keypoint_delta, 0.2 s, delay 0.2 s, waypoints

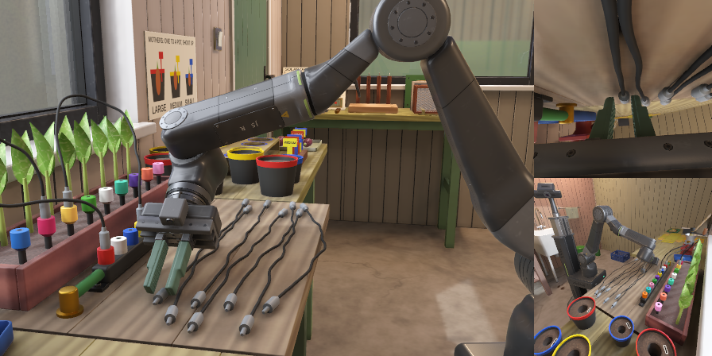R -142 293 660, -15 59 -79, 98 0 -19, 20. Base. Camera 314, 0 22 98, 100 0 0

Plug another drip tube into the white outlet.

R501505500499500499499500499 B500500500
